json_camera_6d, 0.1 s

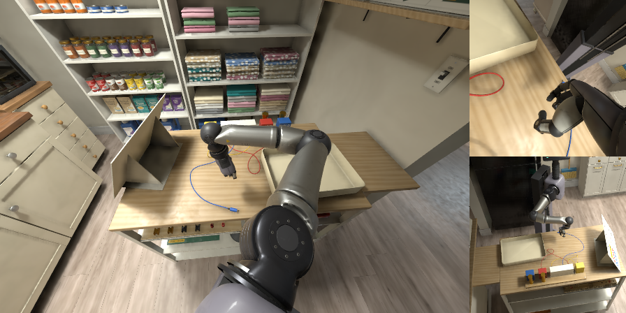R -17 50 637, 3 22 97, 39 90 -22, 12, tips 14 22 91, 14 57 91, 5 36 62, -9 34 55. Base. Head -58 49. Camera 1472, 0 -66 -75
{"arm": {"position": [-0.017, 0.050, 0.637], "rotation": [0.922, -0.383, 0.058, 0.386, 0.896, -0.217], "gripper": 0.012, "thumb": [0.014, 0.022, 0.091], "index": [0.014, 0.057, 0.091], "middle": [0.005, 0.036, 0.062], "ring": [-0.009, 0.034, 0.055]}, "base": [0.000, 0.000, 0.000], "head": [-1.020, 0.852]}

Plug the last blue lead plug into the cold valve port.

{"arm": {"position": [-0.023, 0.081, 0.622], "rotation": [0.951, -0.301, -0.070, 0.260, 0.903, -0.342], "gripper": 0.012, "thumb": [0.014, 0.021, 0.091], "index": [0.014, 0.057, 0.091], "middle": [0.005, 0.037, 0.062], "ring": [-0.009, 0.034, 0.055]}, "base": [0.000, 0.000, 0.000], "head": [-1.020, 0.852]}
